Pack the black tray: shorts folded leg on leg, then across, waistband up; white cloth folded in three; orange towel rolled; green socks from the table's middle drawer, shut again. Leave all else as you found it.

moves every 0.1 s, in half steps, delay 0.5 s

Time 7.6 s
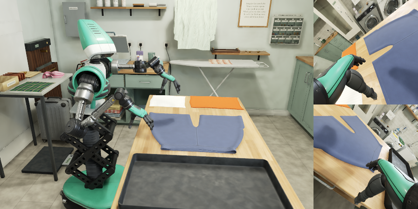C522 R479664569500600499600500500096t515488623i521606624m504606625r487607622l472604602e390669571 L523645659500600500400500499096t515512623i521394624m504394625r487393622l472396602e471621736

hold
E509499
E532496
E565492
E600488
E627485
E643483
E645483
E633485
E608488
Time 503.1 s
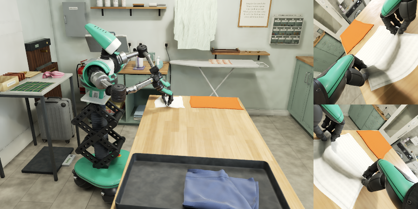C522 R520682704500600500596500527000t515540623i520553626m504554625r487548622l472549609e442638632 L518683751494600502405494530000t517452620i521440626m503442625r487447622l473445609e469609835

Lm501507497
Lm501507497
hold
hold
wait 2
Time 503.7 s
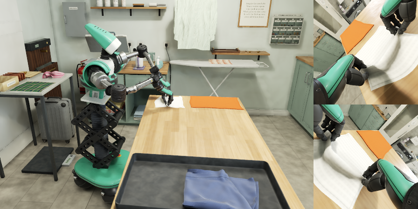C522 R520682704500600500596500527000t515540623i520553626m504554625r487548622l472549609e442638632 L518683751494600502405494530000t516452620i519439626m504443625r487447622l473445609e469609835

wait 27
R500488500 L502488500500502498500
R502476500500502500500 L506476500
R502462500502502498500 L510460500498502496500
R502454500502504496500 L512452502498504494500
R502446498 L510448502498504494500e488478506
R502446498500502498500 L510448500498504494500
R502448500500502498500 L510448500498504494500
R500448500500504498500e504476500 L510446500
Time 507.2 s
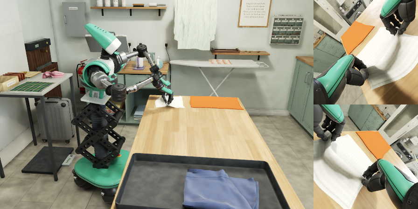C522 R521678704501600500597499526000t515540623i520553626m504554625r487548622l472549609e442637632 L519678750496600501405496531000t516452620i519439626m504443625r487447622l473445609e469607835

R500448500500504496500e504474502 L508448502498502496500
R500446500 L506446500498504494500
R498446502502502496500 L506448500498504494500
R498448500502502496500 L506448500498502494500
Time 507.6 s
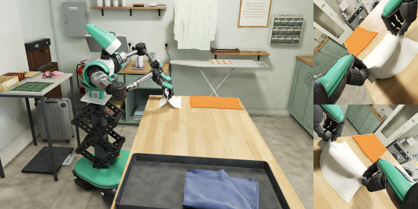C522 R521668703503600501597497524000t515540623i520553626m504554625r487548622l472549609e443634632 L522668750500600500406501534000t516452620i519439626m504442625r487447622l473445609e466604837

R498448500502502496500 L506448500498502494500
R498446500500502496500 L504446500498504494500
R496446500500504494500 L504446500498504494500
R496446502 L504446502498502494500e488482504
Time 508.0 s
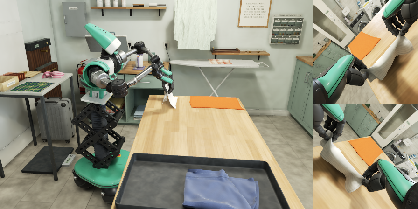C522 R521657703505600501597494522000t515540623i520553626m504554625r487548622l472549609e443629632 L523657750504600498407504536000t516452620i519439626m504443625r487447622l473445609e464601838

R496446502502502496500 L504446502498502494500
R496448500502502496500 L502448500498504494500
R496456500500502494500 L500458500
R496470500500502496500 L500470500
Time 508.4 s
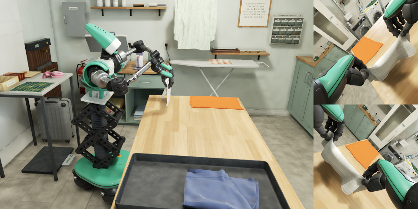C522 R521648703508600501598492520000t515540623i520553626m504554625r487548622l472549609e444627632 L524648750508600497408508537000t516452620i519439626m504442625r487447622l473445609e463599839

R498484500e498490498 L500484500500500498500
Re498490498
L500500500
hold
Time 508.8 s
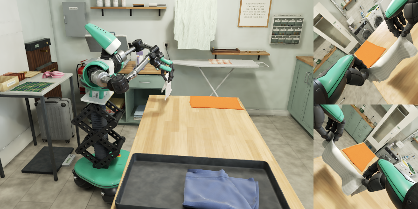C522 R520637703512599502597488518000t515540623i520553626m504554625r487548622l472549609e445623633 L525637750512599495409513539000t516452620i519439626m504443625r487447622l473445609e461596840

hold
hold
hold
hold
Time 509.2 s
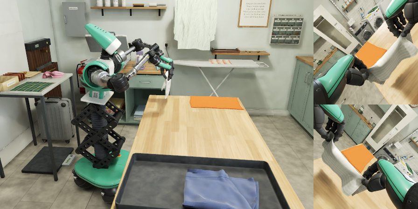C522 R520635704513599502597487518000t515540623i520553626m504554625r487548622l472549609e445621633 L525635750513599495409513539000t516452620i519439626m504443625r487447622l473445609e461596840

hold
hold
hold
hold
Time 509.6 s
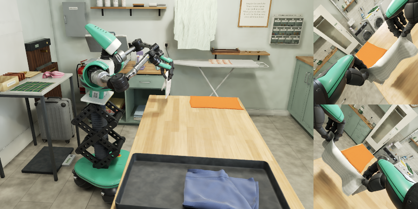C522 R520635704513599502597487518000t515540623i520553626m504554625r487548622l472549609e445621633 L525635750513599495409513539000t516452620i519439626m504443625r487447622l473445609e461596840

hold
hold
hold
hold
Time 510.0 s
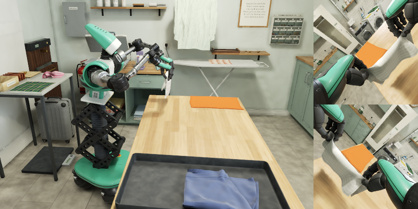C522 R520635704513599502597487518000t515540623i520553626m504554625r487548622l472549609e445621633 L525635750513599495409513539000t516452620i519439626m504443625r487447622l473445609e461596840

hold
hold
hold
hold
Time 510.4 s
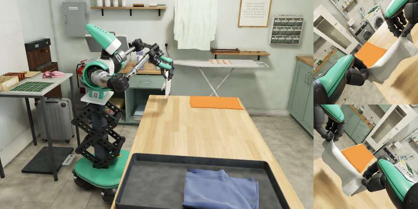C522 R520635703513599502597487518000t515540623i520553626m504554625r487548622l472549609e445621633 L525635750513599495409513539000t516452620i519439626m504443625r487447622l473445609e461596840

hold
hold
hold
hold
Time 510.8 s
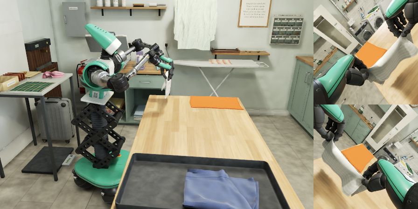C522 R520635703513599502597487518000t515540623i520553626m504554625r487548622l472549609e445621633 L525635750513599495409513539000t516452620i519439626m504443625r487447622l473445609e461596840

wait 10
Ll500501500
hold
hold
hold
hold
hold
hold
hold
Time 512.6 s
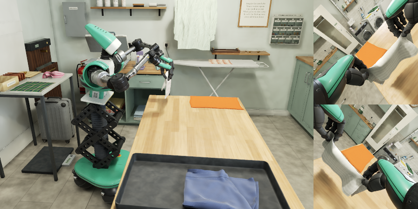C522 R520635704513599502597487518000t515540623i520553626m504554625r487548622l472549609e445621633 L525635750513599495409513539000t516452621i519440626m504443624r487447622l473446609e461596840

hold
B500498500
B500494500
B500490500
B499487500
B499483500
B499478500
B499474500
B499471500
B499468500
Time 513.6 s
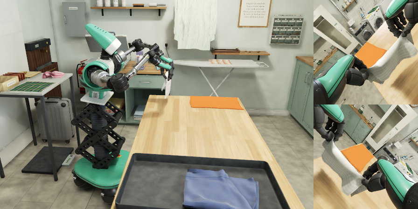C522 R520635701513599502597487518000t515540623i520553626m504554625r487548622l472549609e444621630 L525635748513599495409514539000t516452621i519440626m504443624r487447622l473446609e460596836

B499464500
B498461500
B498457500
B498454500
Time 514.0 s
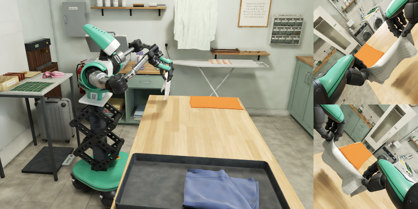C522 R518635692513599502597487518000t515540623i520553626m504554625r487548622l472549609e443621620 L524635739513599495409513539000t516452621i519440626m504443624r487447622l473446609e459596826

B499451500
Lr500501500 B498448500
B498445500
B498443500
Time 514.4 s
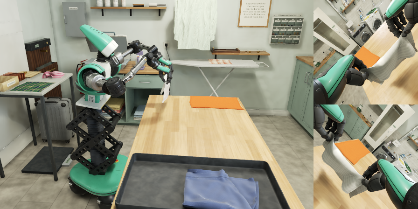C522 R516635677513599502597487518000t515540623i520553626m504554625r487548622l472549609e440621604 L521635724512599495409513539000t516452621i519440626m504443624r487447622l473446609e456596811

B498441499
B498438499
B498436500
B498435500
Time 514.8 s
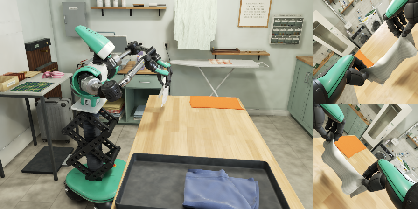C522 R513635657513599502598487518000t515540623i520553626m504554625r487548622l472549609e437621584 L519635704512599495409513539000t516452621i519440626m504443624r487447622l473446609e453596790

B497434500
B497432500
Rt504528486 B497430500
B498429500
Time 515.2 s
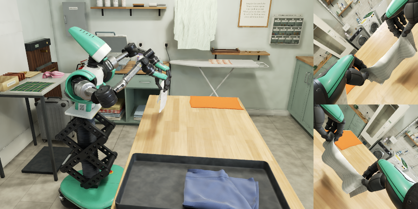C522 R510635633513599502598487518000t515540623i520553626m504554625r487548622l472549609e434621559 L515635680513599495409514539000t516452621i519440626m504443624r487448622l473446609e450596766

B498429500
B497429500
B497429500
B497429500
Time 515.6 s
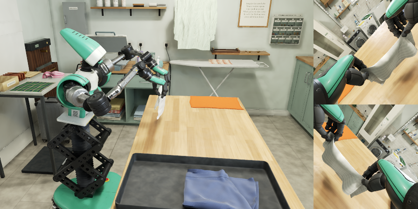C522 R506635606513599502598487518000t515540623i520553626m504554625r487548622l472549609e429621532 L511635653513599495409513539000t516452621i519440626m504443624r487448622l473446609e446596739

B498429500
B497429500
B498429500
B497431500
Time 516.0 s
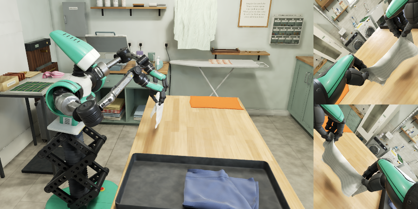C522 R502635581513599502598487518000t515540623i520553626m504554625r487548622l472549609e426621510 L507635627512599495409513540000t516452621i519440626m504443624r487448622l473446609e442596717

Ri499481492 B498432500
B497433499
Rm501491496r500499499 B498434499
B497437500
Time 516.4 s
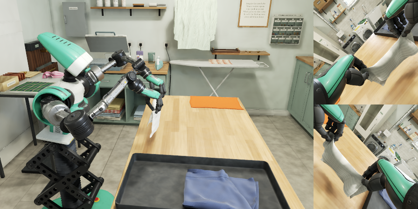C522 R497635549513599502598487518000t515540623i520553626m504554625r487548622l472549609e421621475 L502635595512599495409513539000t516452621i519440626m504443624r487448622l473446609e437596681

Rt503526487r500499500 B498439500
B498441500
B498443500
Rm500491496 B498445500
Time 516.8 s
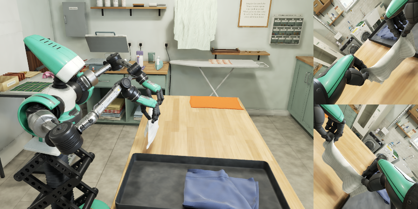C522 R493635521513599502598487518000t516542622i525552626m504553625r487548622l472549609e416621447 L498635568513599495409513540000t516452621i519440626m504443624r487448622l473446609e433596654

B498448500
Rt503526487 B498451500
Ri494481492 B498454500
B499457500
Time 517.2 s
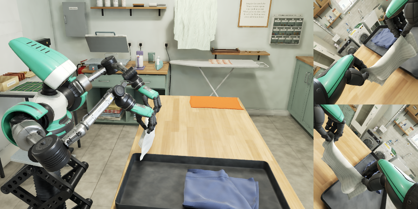C522 R490635499513599502598487518000t516543622i525552626m504553625r487547622l472549609e414621429 L495635546513599495409513540000t516452621i519440626m504443624r487448622l473446609e431596636

Rt503527486i495480491 B499461500
Ri497479490m502492496 B499464500
B499467500
B499471500
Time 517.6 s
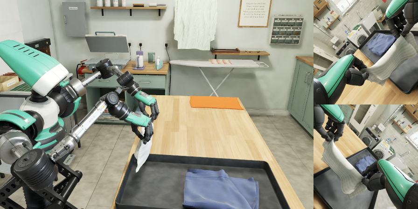C522 R486635476513599502598487518000t516543622i525553626m503551625r487547622l472549609e410621403 L491635523513599495409513540000t516452621i519440626m504443624r487448622l473446609e426596610

B499475500
B499479500
B499482500
B499486500
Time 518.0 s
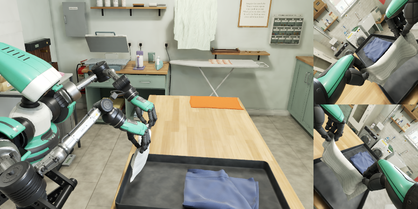C522 R484635460513599502598487518000t515544622i522554626m503552625r487547622l472549609e408621388 L489635507513599495409513540000t516452621i519440626m504443624r487448622l473446609e424596595

B500490500
B500495500
hold
hold
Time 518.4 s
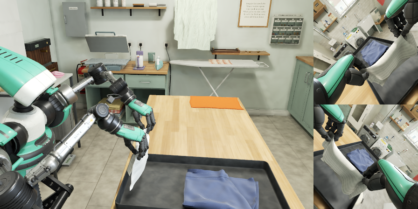C522 R482635451513599502598487518000t515544622i522554626m504552625r487547622l472549609e406621380 L488635497513599495409513540000t516452621i519440626m504443624r487448622l473446609e423596586

hold
hold
hold
hold
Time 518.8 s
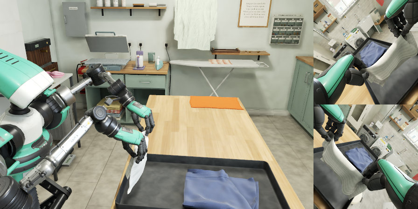C522 R482635447513599502598487518000t515544622i522554626m504552625r487547622l472549609e406621377 L487635494513599495409513540000t516452621i519440626m504443624r487448622l473446609e423596584

hold
hold
hold
Lt503480489
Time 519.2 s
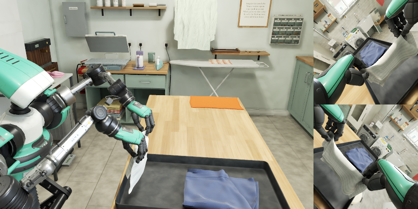C522 R482635447513599502598487518000t515544622i522554626m504552625r487547622l472549609e406621377 L487635494513599495409513540000t516452621i519440626m504443624r487448622l473446609e423596584

hold
hold
hold
hold
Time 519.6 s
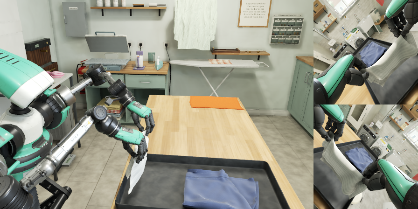C522 R482635447513599502598487518000t515544622i522554626m504552625r487547622l472549609e406621377 L487635494513599495409513540000t516452621i519440626m504443624r487448622l473446609e423596584

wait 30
R506502500 L504500500
R516504500 L510502500
R524508500 L518504500
R530512500500500498500 L522508500
R532514498 L524510500500500498500
R532514498 L522512500
R528516498 L520512500498500498500
R528518500502500498500 L520512500
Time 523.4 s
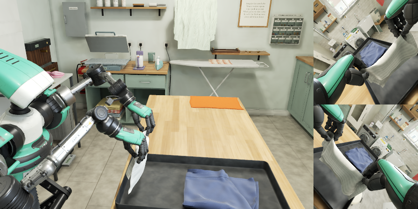C522 R484635447513599502598487518000t515544622i522554626m504552625r487547622l472549609e407621378 L488635494513599495409513540000t516452621i519440626m504443624r487448622l473446609e423596583

R526518498 L520514500
R526518498500500498500 L520516500
R526520498500500498500 L518518498500502498500
R524520498 L518518498i501521492
